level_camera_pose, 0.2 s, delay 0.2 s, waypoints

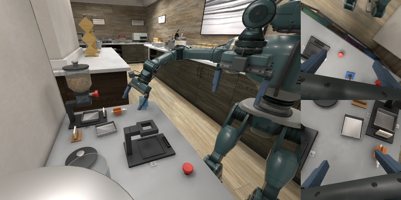R -97 327 640, -48 85 -22, -72 -24 65, 110. L 263 165 383, 0 100 0, 66 0 -75, 110. Base. Camera 461, 0 44 90, 100 -1 0
R476582410452585478428476565110 L566541346500600500566500425110 B500500500

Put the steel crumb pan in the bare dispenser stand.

R474582399444579475443485581110
